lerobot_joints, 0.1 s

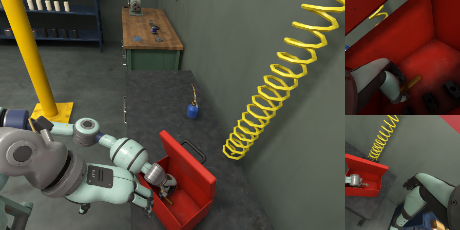R joints 144 41 -106 95 -78 84 -129, 524 -192 1404, 0 0 -100, 100 0 0, 96, tips 15 -12 123, 21 106 124, 4 106 125, -13 107 122. L joints 77 7 -92 46 55 -69 77, 713 81 901, -15 -9 -98, -86 -47 17, 28, tips 15 -23 124, 22 -66 124, 4 -66 125, -13 -66 121. Torso joints 478. Camera 554 -398 1808, 21 74 -64, 98 -19 10
{"right_j1.pos": 144.2, "right_j2.pos": 41.2, "right_j3.pos": -105.7, "right_j4.pos": 95.0, "right_j5.pos": -78.2, "right_j6.pos": 84.4, "right_j7.pos": -128.5, "right_grip.pos": 100, "right_thumb_x.pos": 14.9, "right_thumb_y.pos": -12.0, "right_thumb_z.pos": 123.1, "right_index_x.pos": 21.1, "right_index_y.pos": 105.6, "right_index_z.pos": 124.2, "right_middle_x.pos": 3.9, "right_middle_y.pos": 106.3, "right_middle_z.pos": 125.3, "right_ring_x.pos": -12.5, "right_ring_y.pos": 106.7, "right_ring_z.pos": 121.6, "left_j1.pos": 76.6, "left_j2.pos": 6.6, "left_j3.pos": -92.1, "left_j4.pos": 46.0, "left_j5.pos": 55.4, "left_j6.pos": -69.3, "left_j7.pos": 77.2, "left_grip.pos": 29, "left_thumb_x.pos": 15.3, "left_thumb_y.pos": -23.1, "left_thumb_z.pos": 124.4, "left_index_x.pos": 21.6, "left_index_y.pos": -66.1, "left_index_z.pos": 124.2, "left_middle_x.pos": 4.1, "left_middle_y.pos": -65.9, "left_middle_z.pos": 124.7, "left_ring_x.pos": -12.5, "left_ring_y.pos": -65.9, "left_ring_z.pos": 121.5, "t1.pos": 478.3}

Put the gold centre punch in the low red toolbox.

{"right_j1.pos": 144.0, "right_j2.pos": 41.1, "right_j3.pos": -105.8, "right_j4.pos": 94.8, "right_j5.pos": -78.2, "right_j6.pos": 84.4, "right_j7.pos": -128.6, "right_grip.pos": 100, "right_thumb_x.pos": 14.9, "right_thumb_y.pos": -12.0, "right_thumb_z.pos": 123.1, "right_index_x.pos": 21.1, "right_index_y.pos": 105.6, "right_index_z.pos": 124.2, "right_middle_x.pos": 3.9, "right_middle_y.pos": 106.3, "right_middle_z.pos": 125.3, "right_ring_x.pos": -12.6, "right_ring_y.pos": 106.7, "right_ring_z.pos": 121.6, "left_j1.pos": 76.5, "left_j2.pos": 6.4, "left_j3.pos": -92.1, "left_j4.pos": 45.3, "left_j5.pos": 55.6, "left_j6.pos": -69.1, "left_j7.pos": 76.9, "left_grip.pos": 35, "left_thumb_x.pos": 14.6, "left_thumb_y.pos": -23.5, "left_thumb_z.pos": 124.4, "left_index_x.pos": 20.4, "left_index_y.pos": -76.4, "left_index_z.pos": 125.3, "left_middle_x.pos": 4.1, "left_middle_y.pos": -70.8, "left_middle_z.pos": 125.8, "left_ring_x.pos": -12.5, "left_ring_y.pos": -69.3, "left_ring_z.pos": 121.9, "t1.pos": 478.2}
